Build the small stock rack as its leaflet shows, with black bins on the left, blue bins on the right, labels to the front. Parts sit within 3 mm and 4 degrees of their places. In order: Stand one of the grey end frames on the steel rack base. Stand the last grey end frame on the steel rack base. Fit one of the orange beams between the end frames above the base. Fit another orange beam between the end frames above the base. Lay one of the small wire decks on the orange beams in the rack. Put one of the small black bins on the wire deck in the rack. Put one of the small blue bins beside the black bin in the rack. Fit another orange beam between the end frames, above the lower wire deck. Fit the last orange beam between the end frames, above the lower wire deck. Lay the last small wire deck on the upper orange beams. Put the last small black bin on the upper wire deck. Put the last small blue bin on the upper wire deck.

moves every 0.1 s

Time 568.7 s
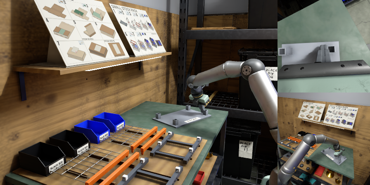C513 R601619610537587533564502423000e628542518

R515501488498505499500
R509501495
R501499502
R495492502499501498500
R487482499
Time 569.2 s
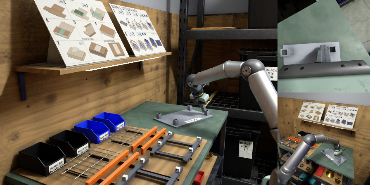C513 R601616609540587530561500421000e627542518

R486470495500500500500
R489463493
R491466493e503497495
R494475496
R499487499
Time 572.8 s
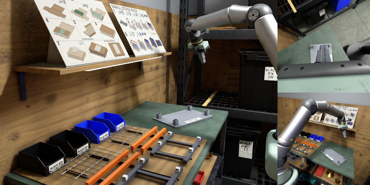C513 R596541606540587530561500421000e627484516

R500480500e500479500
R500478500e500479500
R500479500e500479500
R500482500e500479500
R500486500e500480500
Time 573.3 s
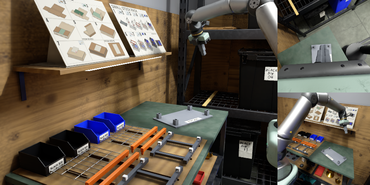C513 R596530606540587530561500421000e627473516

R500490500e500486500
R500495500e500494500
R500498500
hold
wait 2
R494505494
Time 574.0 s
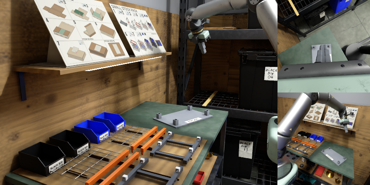C513 R596528606540587530561500421000e627469516

R486511486501499500536
R478517476501499501500
R473521468501499501500
R471524464502498501500
R471526462502498502500
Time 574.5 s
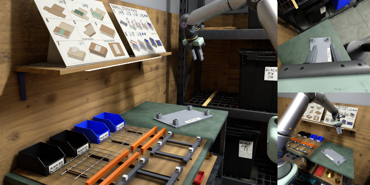C513 R584538592538586533563502422036e624467510

R473526462502498502500
R474525462502497502500
R474525461502497502500
R475526460502497502500e493499491
R475526461503496502500e492500492
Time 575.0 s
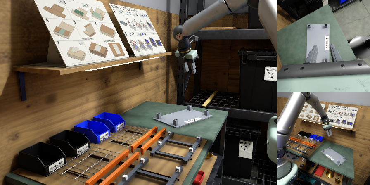C513 R569553570533586539567508426036e619466503

R476526461503496502500
R475526460503496502500
R476526461503496502500
R476526461503495501500
R476526460503495500500
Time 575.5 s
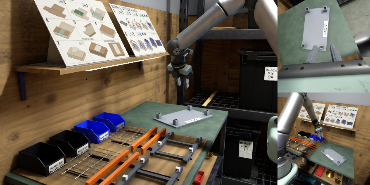C513 R555568548527584547572515433036e611468497

R476526460502495500500
R477525460501495499500e477513493
R478525460501495498500e475516493
R477526460501495497500e472518491
R477526460500495497500
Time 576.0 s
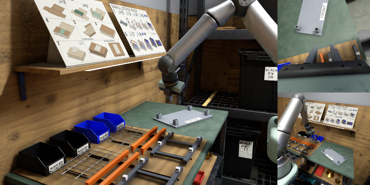C513 R542582526525582552579515440036e596476492

R477526460500494496500
R477526459499494495500
R477526459498494495500
R478525460498494494500e473529488
R479524461498495494500
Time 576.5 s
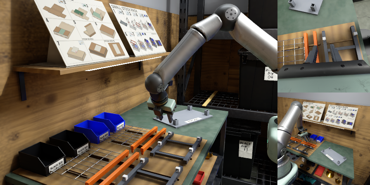C513 R529597503527580554586505449036e580490485

R483519470498496496500
R489513480499497498500
R495506490
R498502497
hold
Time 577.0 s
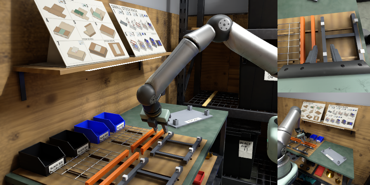C513 R524603493528580553588501453036e574498480

R500500500
R500501500500500499500
R501508501
R501517503
R502525505
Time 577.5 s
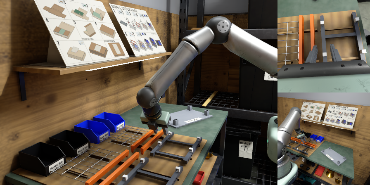C513 R524607494529580553588500453036e573500480

R503529506e492516505
R503527506499499500500
R503521505
R503516504
R502512503
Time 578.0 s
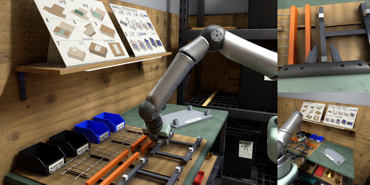C513 R526620497528580553589499454036e569507482

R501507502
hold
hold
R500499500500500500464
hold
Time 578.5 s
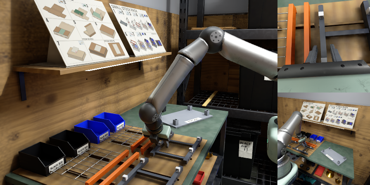C513 R526621497528580553589499454022e569508482

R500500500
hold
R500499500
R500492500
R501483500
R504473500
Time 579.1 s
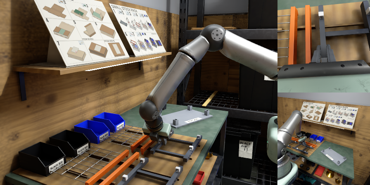C513 R526618497528580553589500454016e570505482

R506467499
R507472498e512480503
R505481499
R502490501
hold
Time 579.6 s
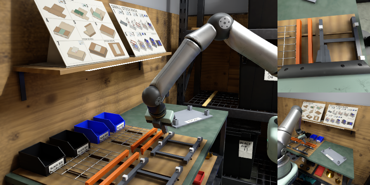C513 R529605497528580553589500454000e576496483

hold
R500501500
hold
hold
R500500500500500500536
hold
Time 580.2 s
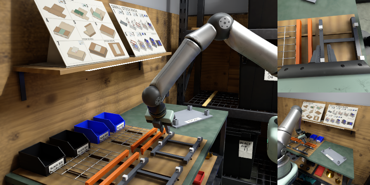C513 R529605497528580553589499454033e576496483

hold
hold
R499504499
R497510498500501500500
R494518498
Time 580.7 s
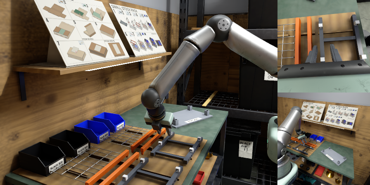C513 R528608496529580553588499453036e574498482

R493524499
R495525500
R498522501
R500517502
R501513503e496509503
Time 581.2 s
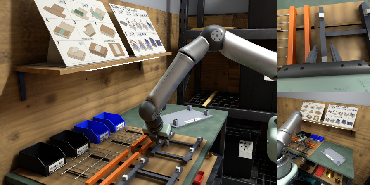C513 R526620497529580553588499453036e569507481

R502508502e497506504
R501503501
hold
R500500500501501500500
R500500501501501500464
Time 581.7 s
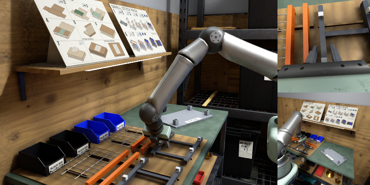C513 R526621497529579553588500452036e569508482

R500500500500500500500
hold
hold
R500500500
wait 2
R500493500
R500486500
